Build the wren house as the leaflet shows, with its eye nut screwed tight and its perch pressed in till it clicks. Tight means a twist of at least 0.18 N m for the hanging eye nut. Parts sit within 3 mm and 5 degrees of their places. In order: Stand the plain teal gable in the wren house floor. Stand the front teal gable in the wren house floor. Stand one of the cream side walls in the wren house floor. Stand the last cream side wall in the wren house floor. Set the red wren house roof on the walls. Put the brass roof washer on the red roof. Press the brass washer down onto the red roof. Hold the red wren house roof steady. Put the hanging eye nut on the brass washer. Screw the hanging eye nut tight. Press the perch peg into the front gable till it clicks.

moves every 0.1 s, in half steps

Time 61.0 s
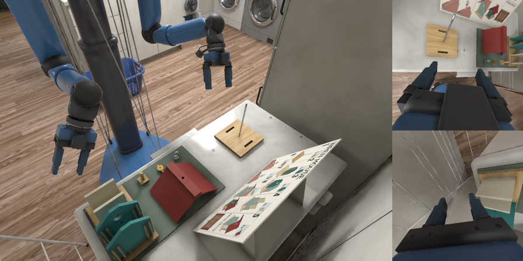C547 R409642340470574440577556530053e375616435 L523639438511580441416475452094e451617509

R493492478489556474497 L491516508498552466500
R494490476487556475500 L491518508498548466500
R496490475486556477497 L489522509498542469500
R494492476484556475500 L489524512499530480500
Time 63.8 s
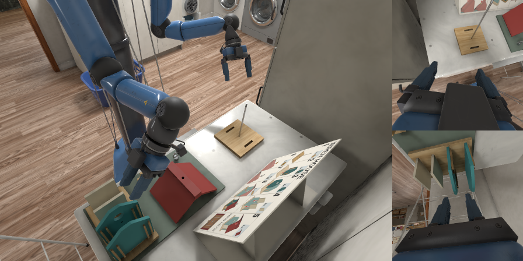C547 R458634323452577457567500425038e432601404 L546647466520576438405500469094e458616521

hold
hold
hold
hold
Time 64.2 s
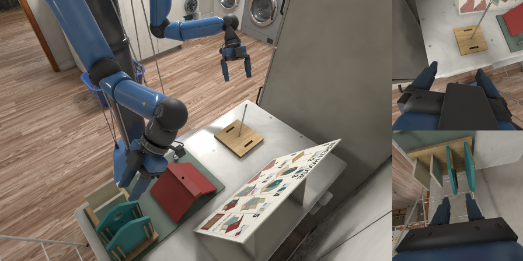C547 R459634322452576457567500426038e431602404 L547647466520576438405500469094e458616521

hold
hold
hold
R506512488 B500500500
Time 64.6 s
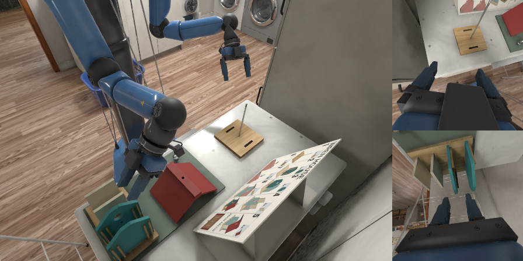C547 R457634322452577457567500425038e431602404 L545647466520576438405500469094e458616521

R521524479
R531532469
R534538462
R525534466
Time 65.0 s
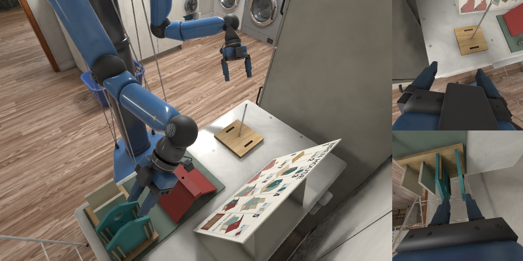C547 R465642315451576457566501425038e436596398 L547647466520576438405500469094e458616521

R513522478
R504510489
hold
hold
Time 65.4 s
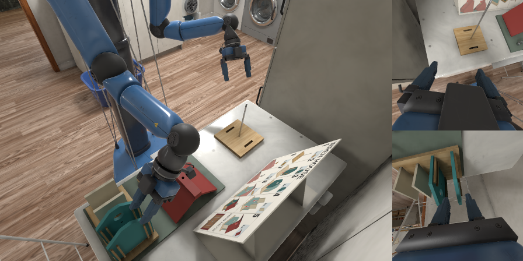C547 R465644312452577457567500425038e439592395 L546647466520576439405500469094e458616521

hold
hold
hold
R494514492
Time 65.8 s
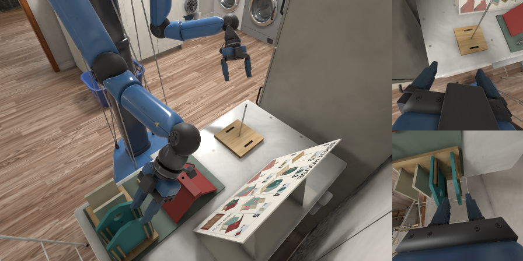C547 R466645312452577457567500425038e439592395 L546647466520576438405500469094e458616521

R488528484
R483534481
R481536482
R482532483
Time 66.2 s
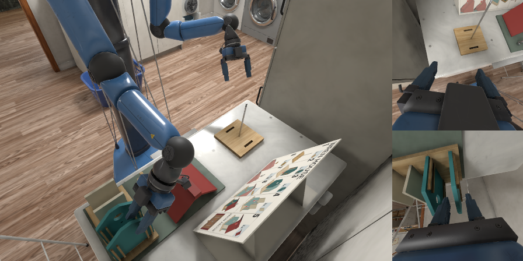C547 R462653308452576457567500425038e439591392 L546647466520576438405500469094e458616521

R486522485
R491512492
hold
hold
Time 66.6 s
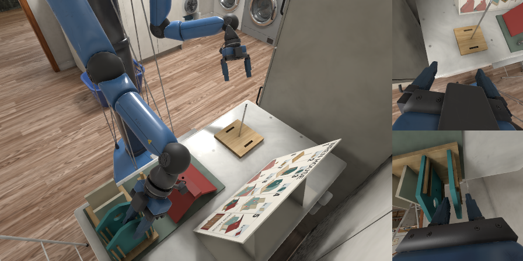C547 R460655307452577457567500425038e438589391 L546647466520576438405500469094e458616521

R501498502500500497462
hold
R500500500500500500500
R500500500
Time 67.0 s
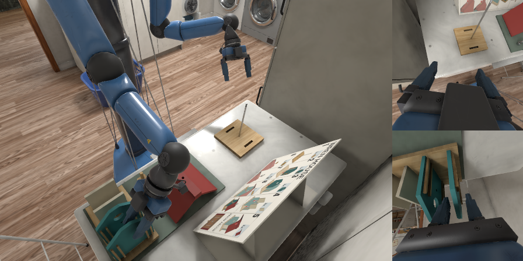C547 R460655307453577457567500425038e438590391 L546647466520576438405500469094e458616521

hold
hold
hold
hold
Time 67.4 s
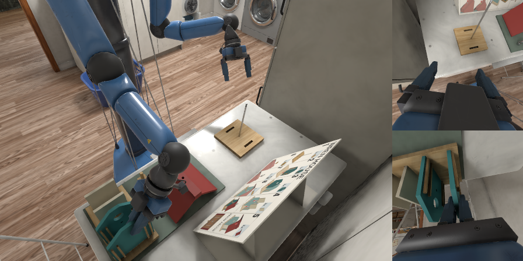C547 R460655307453577457567500425013e438590391 L546647466520576438405500469094e458616521

hold
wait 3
R500482500
R503460500
R505436504
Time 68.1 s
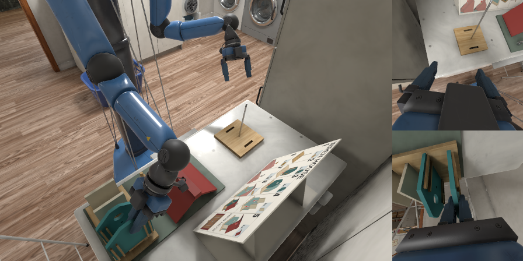C547 R461651307453577457567500426013e437591392 L546647466520576439405500469094e458616521

R512420513500500500500
R537416535
R561422557500500500500
R577434572500492500500
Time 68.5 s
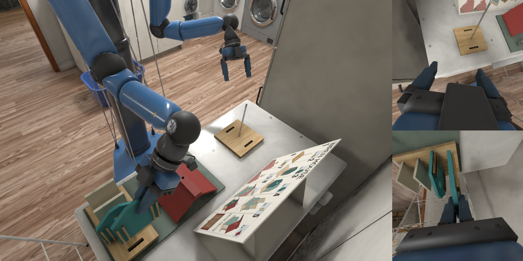C547 R468633314454578457567499426013e440592396 L546647466520576439405500469094e458616521

R579448578498482501500
R568468574498464501500
R554484562500448500500
R543494553500440500500
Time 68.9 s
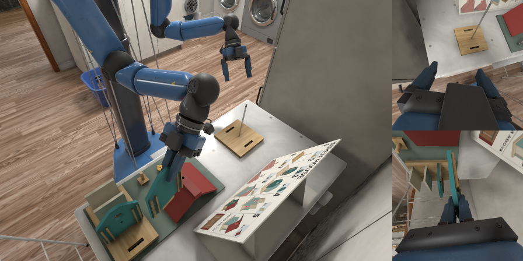C547 R484625330467577446584499446013e441598408 L547647466520576438405500469094e458616521

R536500548500438500500
R535504543500438500500
R537506542498438501500
R538508544498438501500
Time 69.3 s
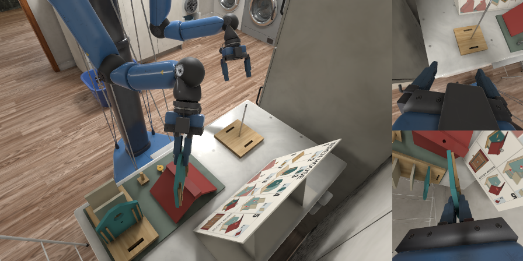C547 R492626340495577436600499492013e431607418 L546647466520576438405500469094e458616521

R535508543500438500500
R535506543500438500500
R534506542499438498500
R536506541499438498500
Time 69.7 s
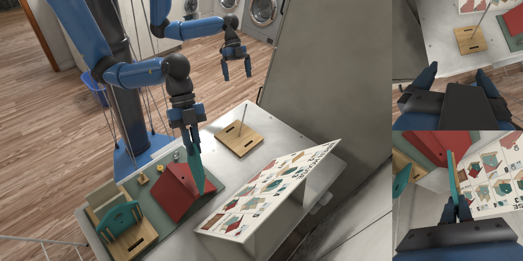C547 R501628350526577441592499539013e422611424 L546647466520576438405500469094e458616521

R536506541500438500500
R537506539500438500500
R537508539500438500500
R540508540500438500500
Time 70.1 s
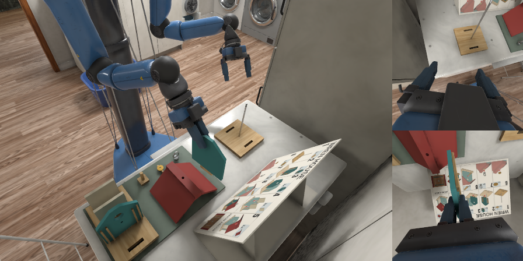C547 R509629359550577460563499578013e418613425 L546647466520576438405500469094e458616521

R539506538500438500500
R539506538500438500500
R539506538500438500500
R539506538500438500500
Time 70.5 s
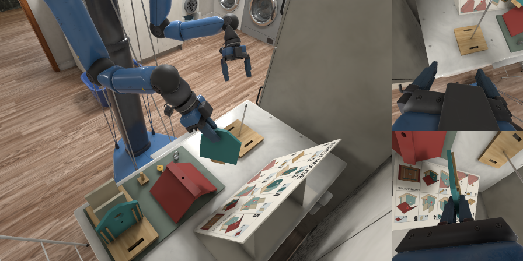C547 R518631367563577488520500598013e421611421 L546647466520576438405500469094e458616521

R540506540500438500500
R542508539500438500500
R541508537500438500500
R542510539500438500500
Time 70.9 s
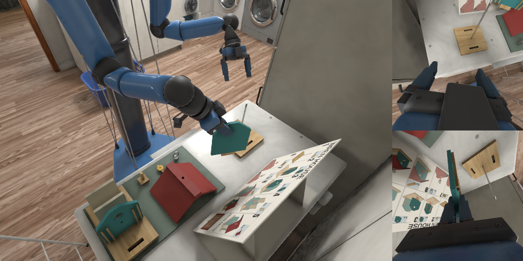C547 R528633376562577519472499596013e430606413 L546647466520576438405500469094e458616521

R544514542500440500500
R553524553500446500500
R558532564499456498500
R557536565497476500500
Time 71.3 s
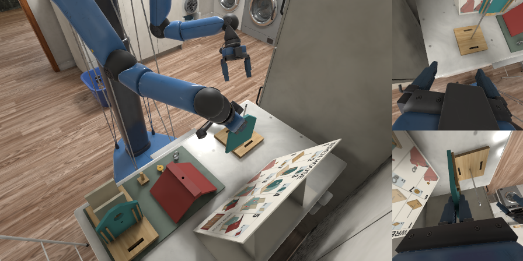C547 R540639387549576542435499576013e444596408 L546647466520576439405500469094e458616521

R553538560
R547540555
R540542550
R532534539
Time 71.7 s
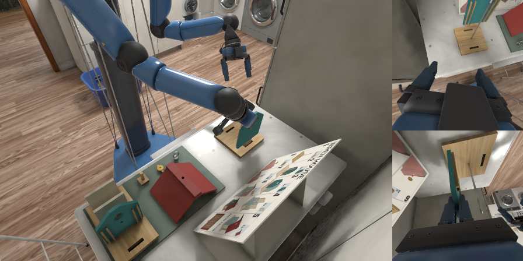C547 R551648400547577543433500574013e453591411 L546647466520576438405500469094e458616521

R522524526
R512512513500500500500
hold
hold
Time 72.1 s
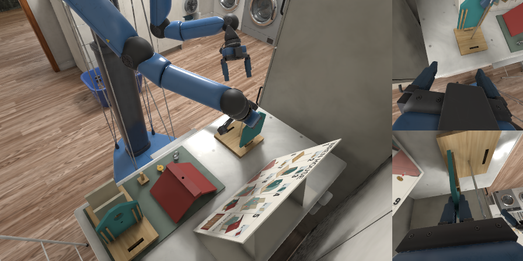C547 R554651404547577543433500574013e455589412 L546647466520576438405500469094e458616521

hold
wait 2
R499502498
R498506497
R498508497
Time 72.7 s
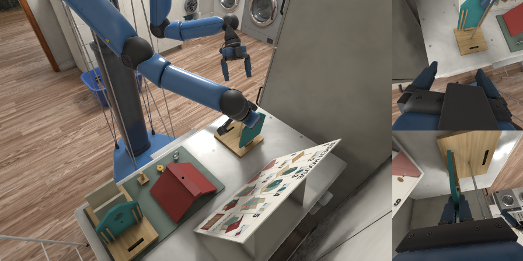C547 R553652404547577543433500574013e455589412 L546647466520576438405500469094e458616521

R499508498
R499508498
R500508500
R500508500
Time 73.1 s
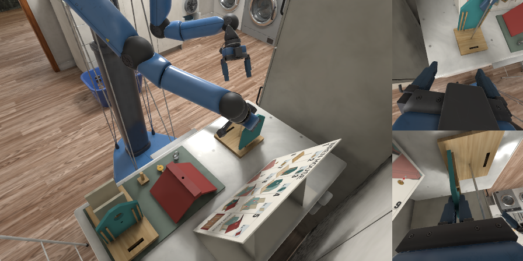C547 R553654403547577543433500574013e456588411 L546647466520576438405500469094e458616521

R498508501
R500508500
R500508500
R500508500
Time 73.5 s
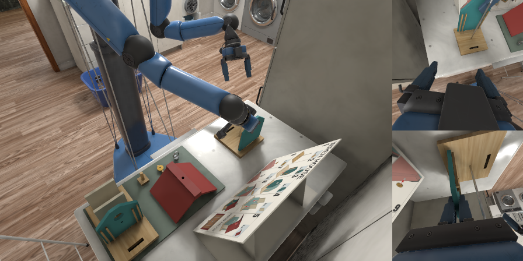C547 R553656403547577543433500574013e457587411 L546647466520576438405500469094e458616521

R498508501
hold
hold
R500500500501500502519
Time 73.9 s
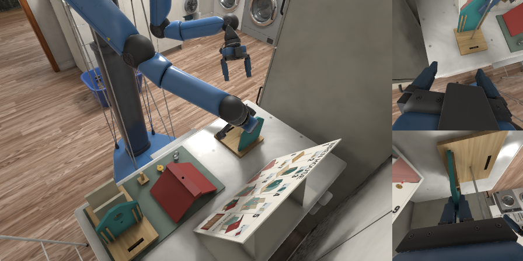C547 R553657403547577543433500574013e457587411 L546647466520576438405500469094e458616521

hold
hold
hold
hold
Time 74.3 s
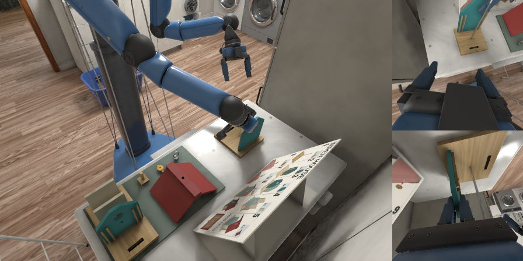C547 R553657403547577543433499574022e458586411 L546647466520576438405500469094e458616521

hold
R499496498
R491484492499500498500
R480468480
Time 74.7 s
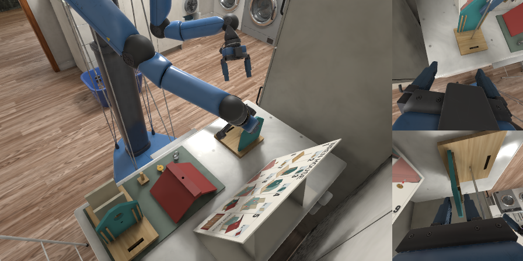C547 R553656403547577543433500574032e456588411 L546647466520576438405500469094e458616521

R462452466499500496500
R446446453497500490500
R429458436492500483500
R416474426487500480500
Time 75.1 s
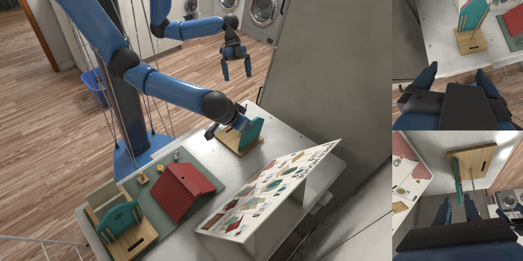C547 R541645392553575540434507574032e442599411 L546647466520576438405500469094e458616521

R411486422487500482500
R408490419487500490503
R407492420489500498500
R405494421491502504500
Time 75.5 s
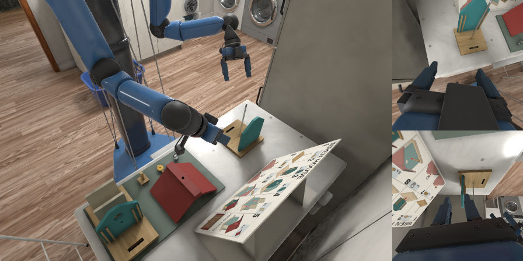C547 R520643374559574532435520573035e428606410 L546647466520576438405500469094e458616521

R405496419493502508500
R405494419493500508500
R404492420492500509500
R404494420492502509500
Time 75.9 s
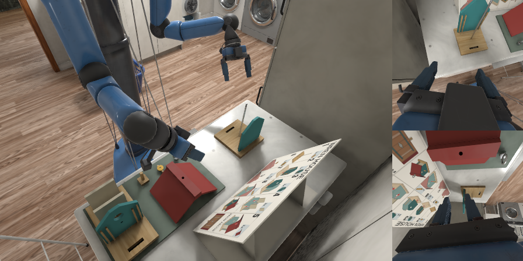C547 R499641357555579527435521573035e421606405 L546647466520576438405500469094e458616521

R405494419492502509500
R405492419492502509503
R404492420496502511500
R402496421501500514500
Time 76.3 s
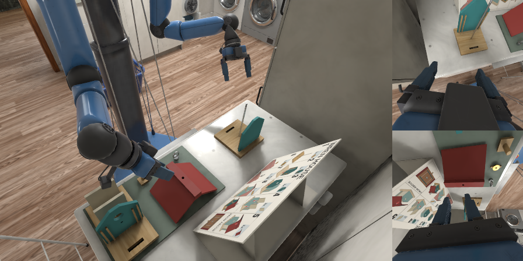C547 R478640339550583522435520573035e415604398 L546647466520576438405500469094e458616521

R403496423509500518500
R403500425516502521500
R414508433515500516500
R429516443513500510500
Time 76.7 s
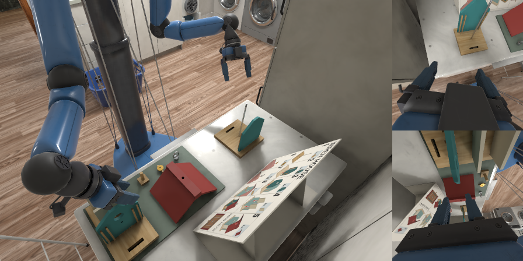C547 R457640323540587531433505574038e412594382 L546647466520576438405500469094e458616521

R450516460508500507500
R469514476
R487508490
hold
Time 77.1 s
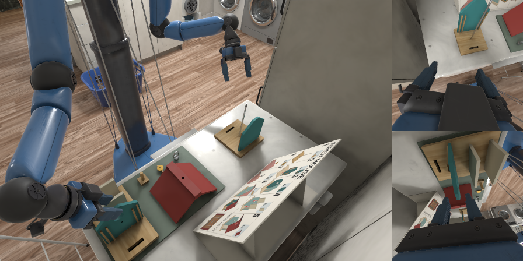C547 R449643317537586534433500574038e410588375 L546647466520576438405500469094e458616521

hold
R500500500
R499502498
R499514498
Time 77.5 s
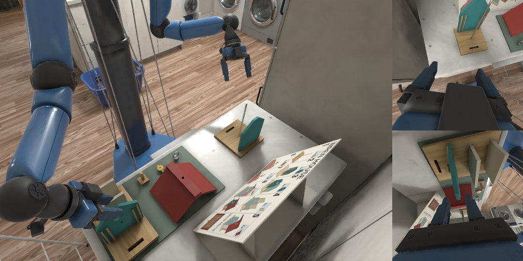C547 R449643317537587533433500574038e410588375 L546647466520576438405500469094e458616521

R496528498
R493538498
R495540496
R496534495
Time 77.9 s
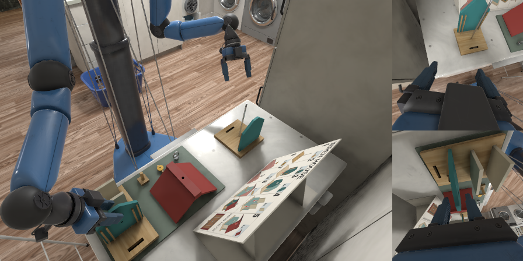C547 R448651316537586534433500574038e410586373 L546647466520576438405500469094e458616521

R496526495
R496514498
hold
R500500500
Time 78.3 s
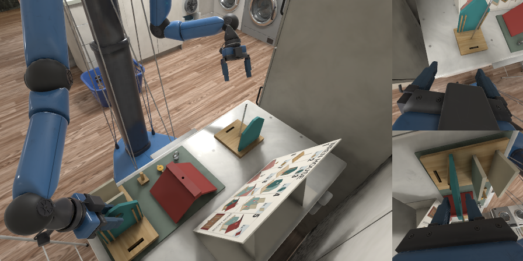C547 R447655315537587534433500574038e410584372 L546647466520576438405500469094e458616521

R501500502500500500462
hold
hold
hold
hold
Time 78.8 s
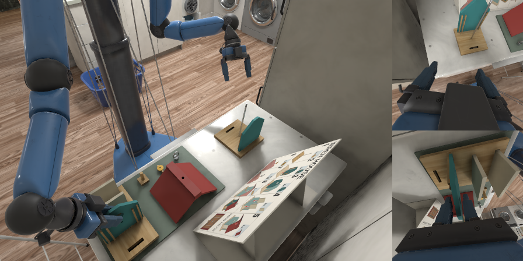C547 R447655316537587534433500574020e410584372 L546647466520576438405500469094e458616521

hold
hold
hold
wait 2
R500480500
